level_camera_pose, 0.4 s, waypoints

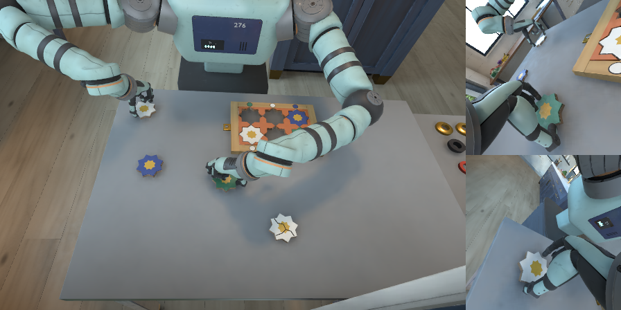R -220 603 569, 0 100 0, 49 0 87, 40, tips 13 2 105, 13 72 103, 6 37 57. L 26 616 340, 0 100 0, 94 0 -33, 34, tips 13 -7 93, 13 -71 93, 5 -37 62. Base. Camera 1482, 6 83 56, 100 -7 0
R445651392500600500549500587040t500500500i500500500m500500500 L506654335500600500594500467034t500500500i500500500m500500500 B500500500

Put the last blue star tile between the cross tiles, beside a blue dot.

R445649392500600500549500587041t500502497i500503498m500500505 L507654335500600500594500467017t500495500i500506499m500500498
